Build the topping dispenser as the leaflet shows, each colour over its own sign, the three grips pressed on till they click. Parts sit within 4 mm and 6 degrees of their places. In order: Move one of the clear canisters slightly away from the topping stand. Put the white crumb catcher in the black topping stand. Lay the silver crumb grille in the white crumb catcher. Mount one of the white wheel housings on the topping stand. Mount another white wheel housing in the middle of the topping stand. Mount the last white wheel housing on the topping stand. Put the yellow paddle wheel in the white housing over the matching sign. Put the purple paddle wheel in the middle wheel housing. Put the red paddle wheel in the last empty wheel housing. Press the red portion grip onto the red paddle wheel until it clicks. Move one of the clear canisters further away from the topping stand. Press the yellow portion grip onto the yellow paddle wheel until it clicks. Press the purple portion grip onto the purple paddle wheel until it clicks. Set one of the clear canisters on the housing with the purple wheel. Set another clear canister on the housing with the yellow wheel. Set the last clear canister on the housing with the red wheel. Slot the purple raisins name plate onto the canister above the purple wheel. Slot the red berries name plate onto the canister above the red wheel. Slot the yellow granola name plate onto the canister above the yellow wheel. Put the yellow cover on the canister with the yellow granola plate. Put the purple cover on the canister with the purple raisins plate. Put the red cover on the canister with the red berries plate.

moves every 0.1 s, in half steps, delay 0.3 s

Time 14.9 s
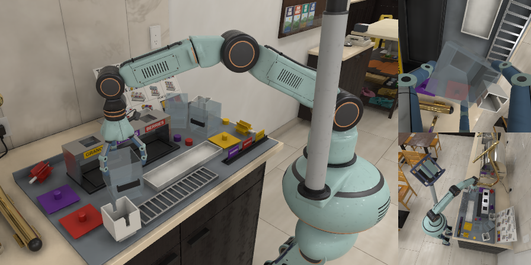C529 R444637452500600500555500417111t500436647i556531647m446531647e527558467

hold
hold
hold
hold
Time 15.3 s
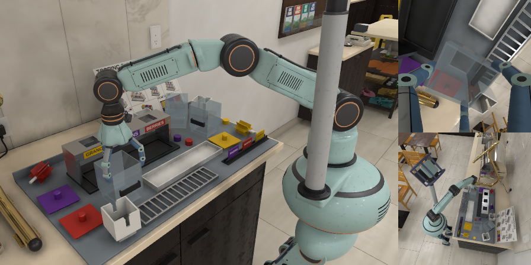C529 R443638447500600501573501431111t500436647i556531647m446531647e527560464

R498502499
R498504499
R498506499
R500508500
R500510500
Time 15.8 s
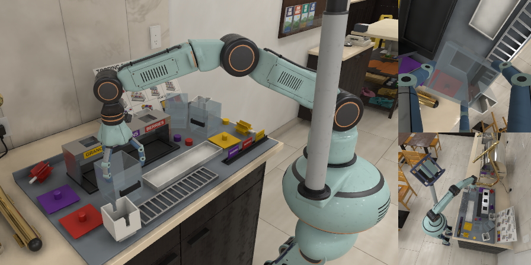C529 R443638447500600501573501431111t500436647i556531647m446531647e527560464

R500510500i474488499m526489499
R500510500
R502506501
R500498500
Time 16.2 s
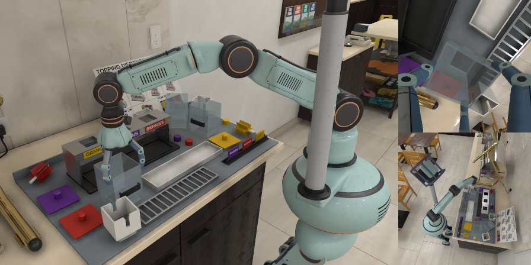C529 R443640447500600501573501431111t500436647i556531647m446531647e526561464

hold
hold
hold
hold
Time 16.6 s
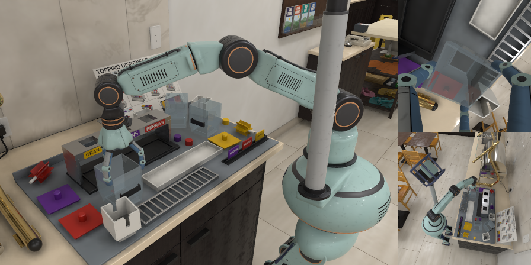C529 R443641447500600500573501431111t500436647i556531647m446531647e526561464

hold
R501500498t500513501i478490500m522490500
Rt500506501i491496501m509496501
Rt500499500i501500500m499500500
Rt500497500i502501500m498501500
Rt500496500i504502500m496502500
Rt500493500i505504500m493504500
Rt500495499i505504500m494504500
Ri502502500m497502500
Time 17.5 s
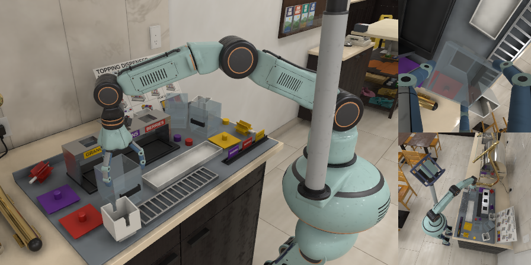C529 R443641447500600501573501431116t500434647i558532647m444532647e526561464

Ri500501500
hold
hold
R500478500
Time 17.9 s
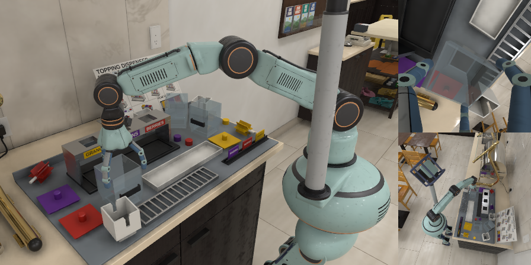C529 R443641447500600501573501431128t500428646i563535647m438535647e526561464

R500454500
R500460500
R502484501
hold
hold
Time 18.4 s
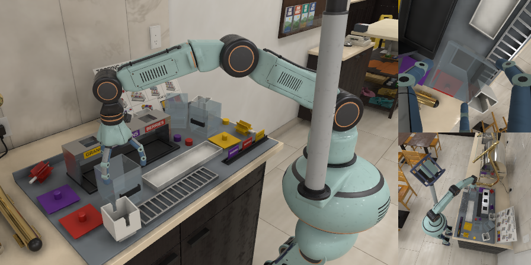C529 R443636447499600501573501431128t500428646i562536647m438535647e527560464

R504482506498500499500t500504500i497499500m503499500
R508464515t500513500i490494500m510495500
R520466535498500499500i490494500m510495500
R532484552499500497500t500509500i490494500m510494500
